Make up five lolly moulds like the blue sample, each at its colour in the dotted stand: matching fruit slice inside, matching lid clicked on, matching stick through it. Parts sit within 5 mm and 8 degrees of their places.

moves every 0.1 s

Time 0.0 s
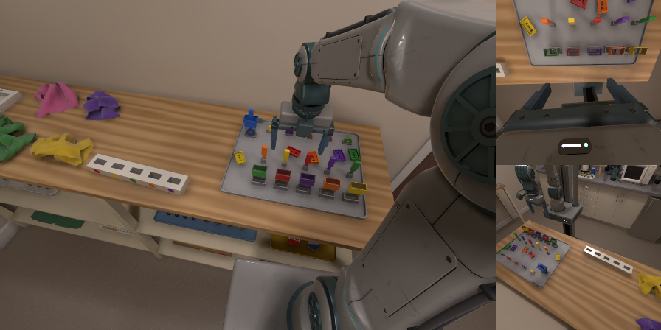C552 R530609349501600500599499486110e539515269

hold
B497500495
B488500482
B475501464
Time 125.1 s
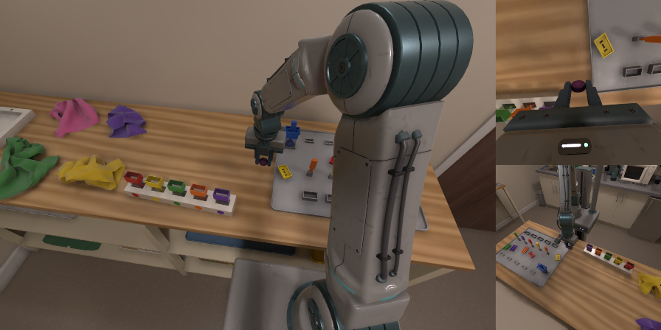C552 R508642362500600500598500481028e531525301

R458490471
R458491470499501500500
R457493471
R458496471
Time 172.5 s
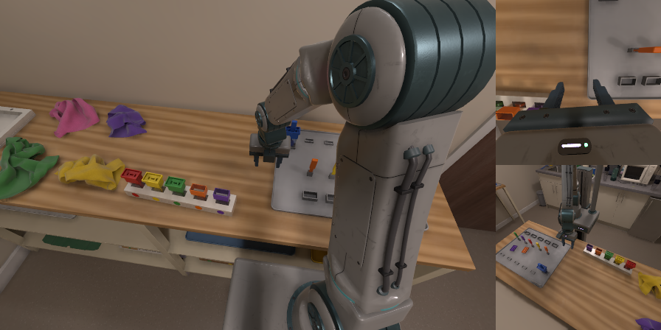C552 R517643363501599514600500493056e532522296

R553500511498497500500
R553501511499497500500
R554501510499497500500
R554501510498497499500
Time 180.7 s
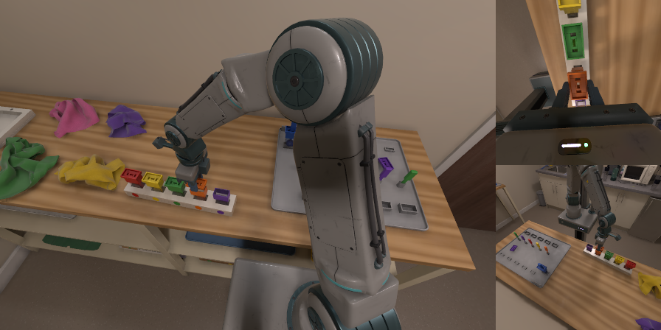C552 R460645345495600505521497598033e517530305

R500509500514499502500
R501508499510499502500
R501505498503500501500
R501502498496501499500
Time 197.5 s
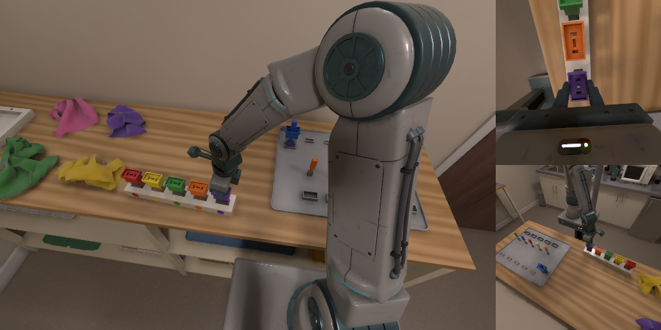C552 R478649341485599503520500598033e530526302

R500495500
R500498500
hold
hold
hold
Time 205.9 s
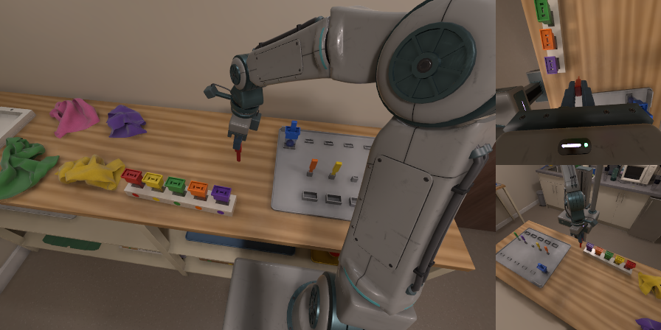C552 R488619361485599502519501598011e541522296

R443499498
R443499497
R443500497500501501500
R443500497
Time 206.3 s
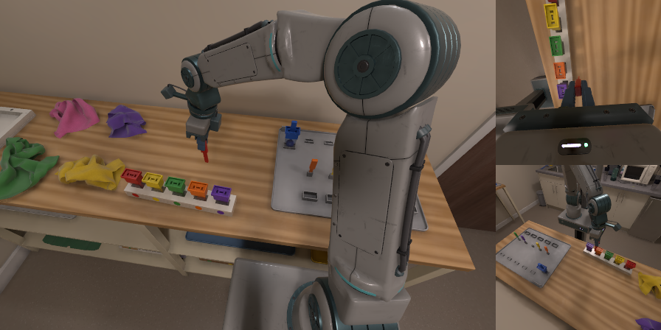C552 R463618360485599502519501598011e531527304

R443500497
R443499497
R444499497500501500500
R444500498
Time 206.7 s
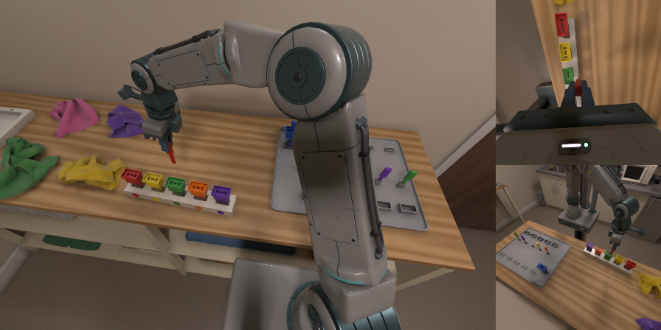C552 R438618359485599502521501598011e517534312

R443501497
R443502497
R445505497
R451510497
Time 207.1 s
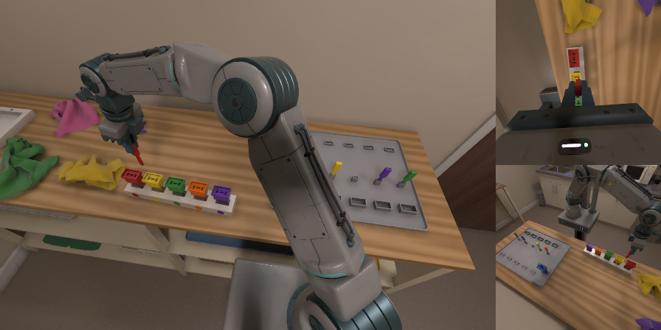C552 R414619358485599502521501598011e498546316

R461515498
R479517499
R494517500
R501512500
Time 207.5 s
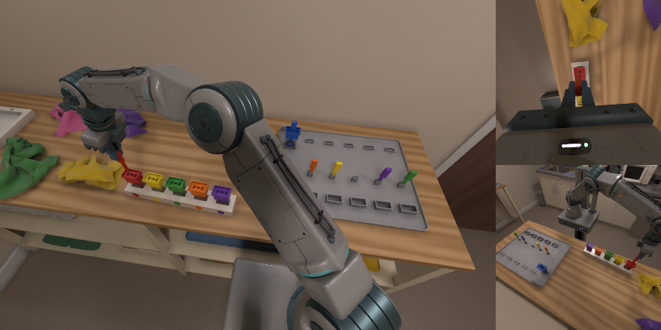C552 R403626357485599502521501598011e489555317

R501507500
R500503500
R501501500
hold
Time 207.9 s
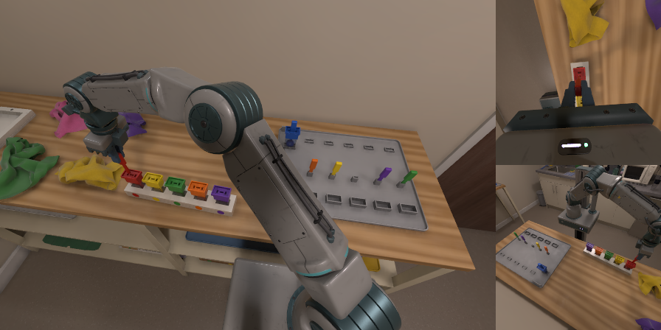C552 R403628357484599502521501598011e489555317

R501500500
R500500500
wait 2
R501503501
R501507501
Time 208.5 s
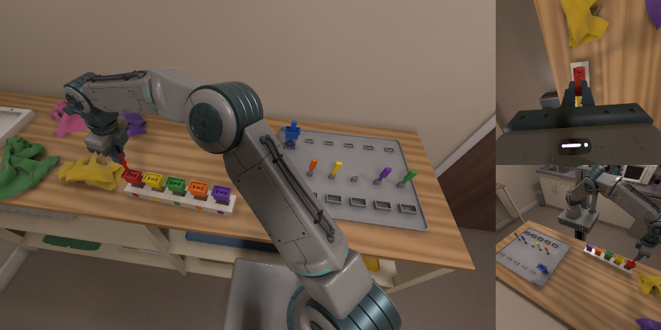C552 R403629357484599502521501598011e489555317

R501509501
R501509500
R501508500
R501506500
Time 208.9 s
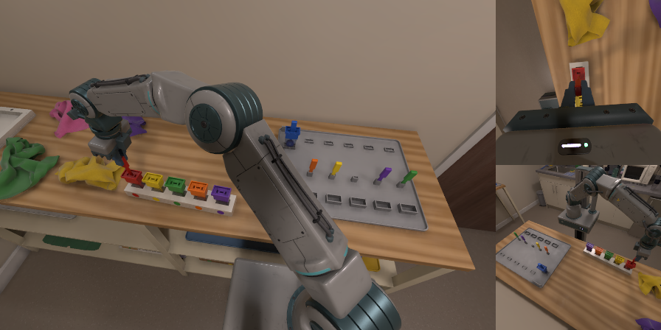C552 R404632358484599502521501598011e489556318

R500503500
hold
hold
hold
R500505499
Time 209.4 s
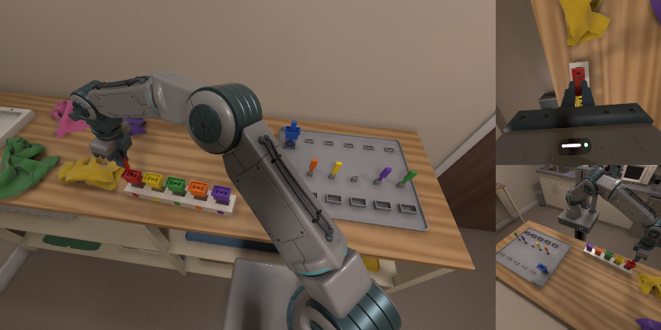C552 R404633358484599502521501598011e489557318

R500511499e501506505
R500518500e500508506
R500522501
R500518499
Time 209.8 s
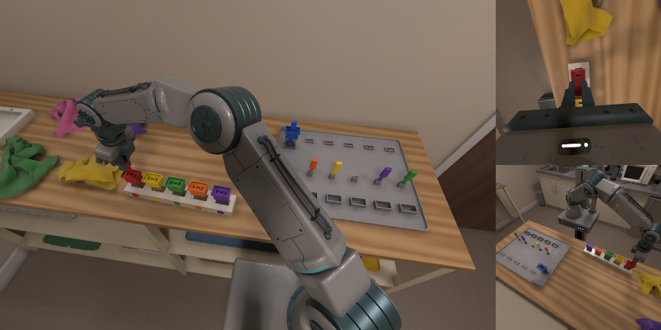C552 R403640358484599502521501598011e488559320

R500512499
hold
R501502500
hold
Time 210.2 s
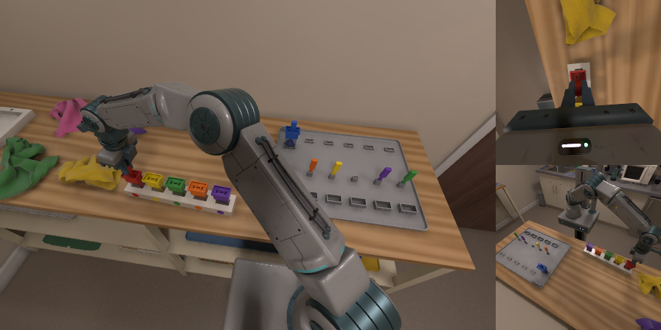C552 R403643358484599502521501598011e488560321

hold
R500502500499500500521
hold
hold
hold
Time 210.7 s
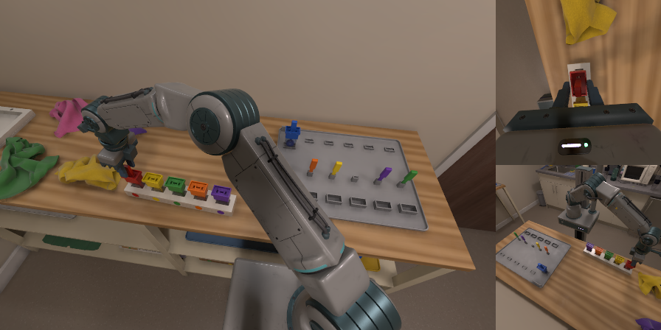C552 R403644358484599502521502598032e488561321

R501499500
hold
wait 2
R500495500
R500490500
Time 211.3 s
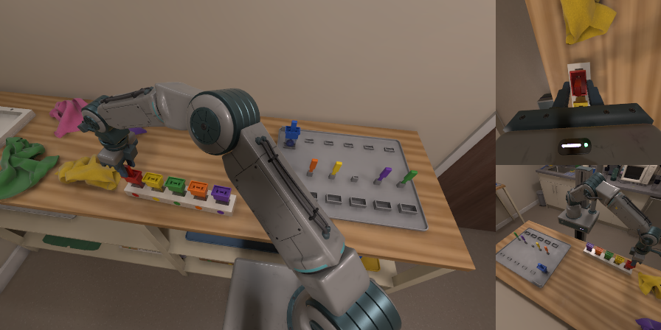C552 R403643358484599502521502598032e488560321

R500483500
R503478500
R519478501
R537481502
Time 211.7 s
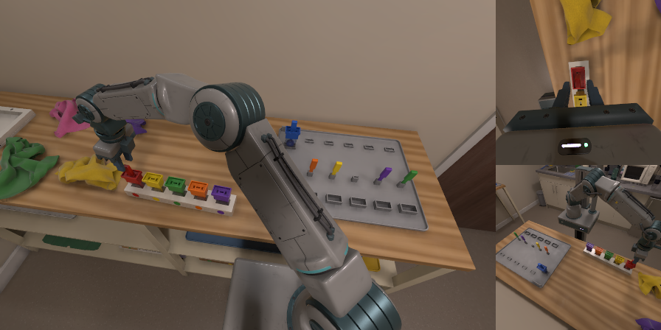C552 R407635358484599502521502598032e492555319

R549486504
R553492504
R554497504
R555498503
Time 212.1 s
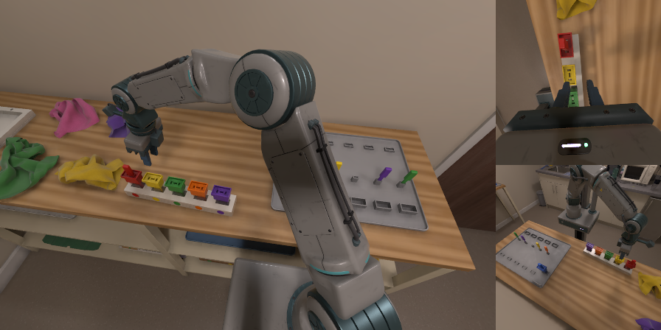C552 R429631359484599502521501598032e509542318

R555499503500499500500
R554499504
R554499504
R554499504500500499500
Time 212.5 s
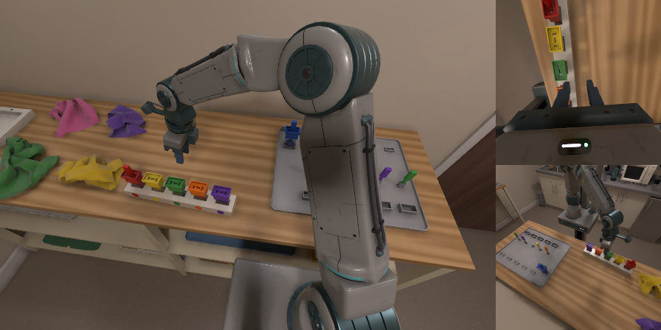C552 R452631361484599502520501598032e524534313

R555500504500499499500
R555500503
R554499504
R554499504
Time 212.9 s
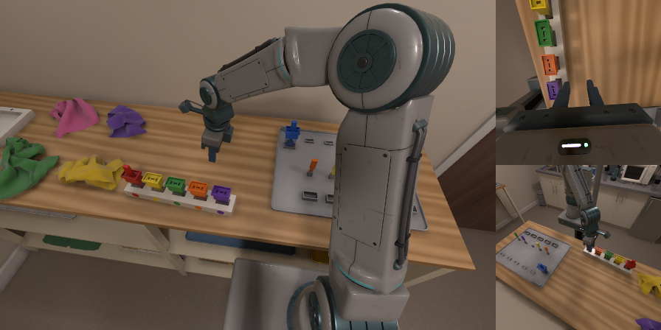C552 R476631362485599502519501598032e537528307

R554499504500499500500
R554500503
R555500504
R555500504500500499500
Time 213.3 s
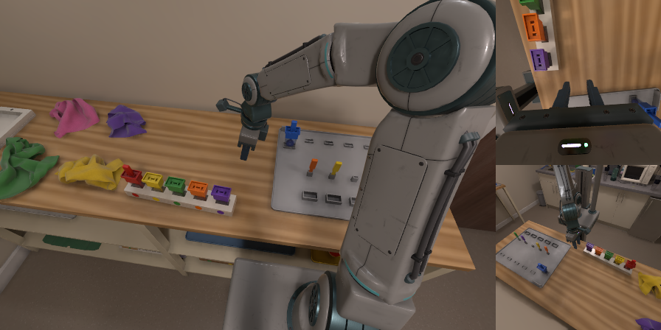C552 R499631364484599502518501598032e547525301

R555499504
R554499503500499500500
R554500503
R555500504501499499500
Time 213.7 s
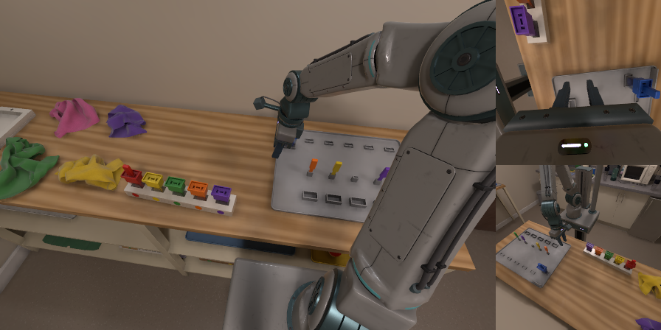C552 R523631365484599502517501599032e556523296

R555500504e521501493
R554500504
R554501504
R554502504
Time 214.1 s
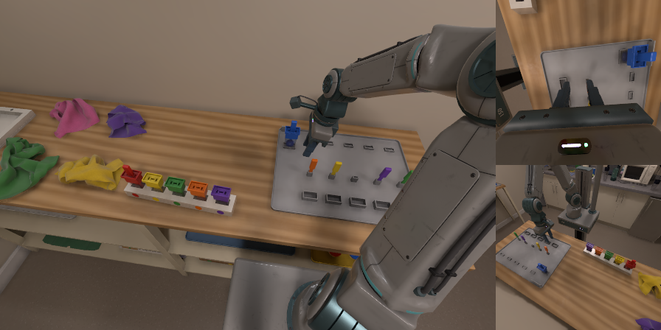C552 R546631367485599502516500599032e564524294

R554503504500499500500
R554505503
R548510503
R537515502
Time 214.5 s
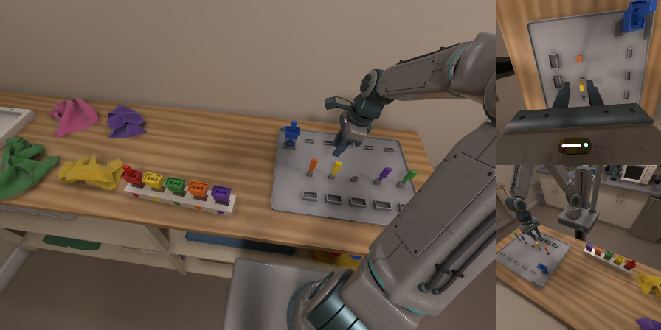C552 R569633368485599502515500599032e574528294

R521519501
R507520500
R500515500
R499508500
